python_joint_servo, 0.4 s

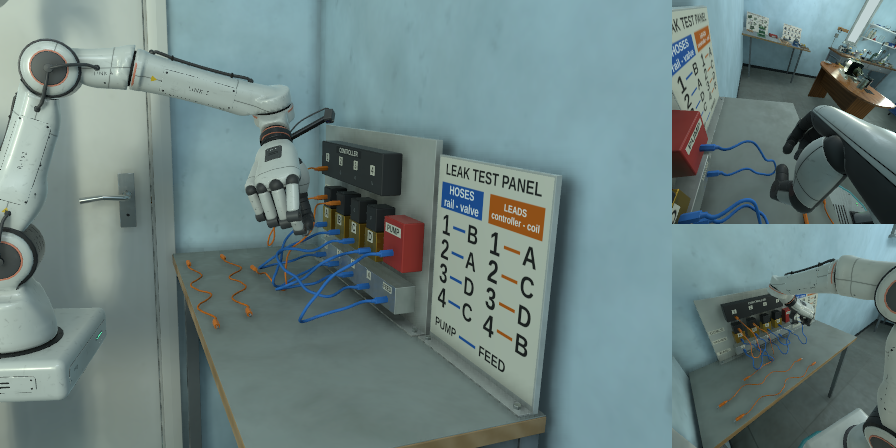R joints -11 11 93 -71 98 100, 626 -54 183, 30 -8 -95, -26 -97 0, 10, tips 24 44 154, 25 89 157, 9 62 105, -14 57 94, -31 55 85. Torso joints 403. Base. Camera 545 -1131 436, 12 97 -21, 99 -12 2
arm.servo_j([-0.197, 0.186, 1.624, -1.242, 1.716, 1.753])
arm.gripper.move(0.010)
arm.move_thumb(0.024, 0.044, 0.154)
arm.move_index(0.025, 0.089, 0.157)
arm.move_middle(0.009, 0.062, 0.105)
arm.move_ring(-0.014, 0.057, 0.094)
arm.move_little(-0.031, 0.055, 0.085)
torso.move(0.403)
base.move(0.000, 0.000, 0.000)

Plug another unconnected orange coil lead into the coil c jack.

arm.servo_j([-0.267, 0.257, 1.586, -1.298, 2.145, 1.928])
arm.move_index(0.025, 0.089, 0.156)
arm.move_middle(0.009, 0.061, 0.106)
arm.move_little(-0.030, 0.055, 0.084)
